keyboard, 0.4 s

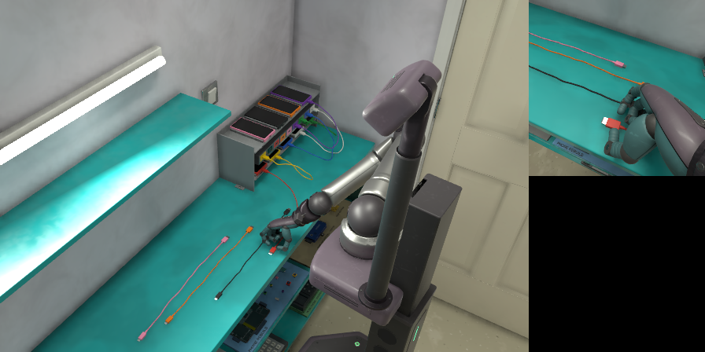R 46 1354 1231, -21 90 -38, -88 0 48, 14, tips 17 26 107, 18 68 108, 6 44 75, -10 40 66, -21 39 60. Base. Camera 2165, 1 64 77, 100 -1 0

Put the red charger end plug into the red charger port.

> f10
